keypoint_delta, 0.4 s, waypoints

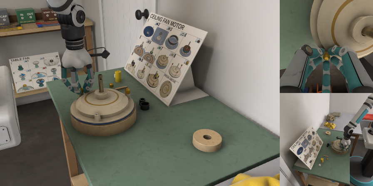R -215 420 855, 0 100 -1, -66 0 -75, 23, tips 0 -20 146, 19 -6 146, 11 15 146, -11 16 146, -19 -6 147. Base. Camera 511, -1 46 89, 100 1 0

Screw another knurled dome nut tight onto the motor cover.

R500502498495501491506501514t500504500i494502500m496495500r505494500l506502500
